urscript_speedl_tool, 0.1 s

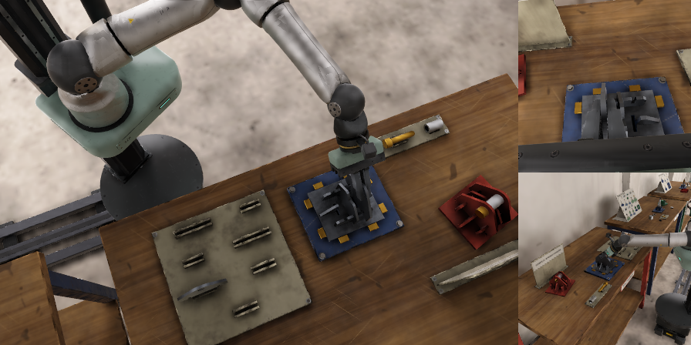R 244 942 293, 27 70 -66, -93 0 -38, 6. Camera 1045, 0 94 34, 100 0 0

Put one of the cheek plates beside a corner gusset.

speedl(in_tool([-0.014, -0.001, 0.016, 0.00, 0.00, 0.00]), a=5)
rq_move(255)
